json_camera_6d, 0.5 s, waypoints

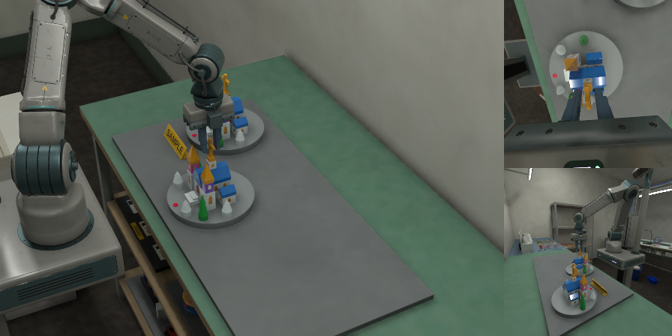R -99 -53 1798, 0 79 61, 90 -27 34, 22. Base. Camera 2052, 0 -79 -61
{"arm": {"position": [-0.099, -0.053, 1.798], "rotation": [-0.435, -0.551, 0.712, 0.901, -0.269, 0.341], "gripper": 0.022}, "base": [0.000, 0.000, 0.000]}

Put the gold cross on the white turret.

{"arm": {"position": [-0.131, -0.106, 1.732], "rotation": [-0.442, -0.549, 0.710, 0.897, -0.274, 0.347], "gripper": 0.110}, "base": [0.000, 0.000, 0.000]}
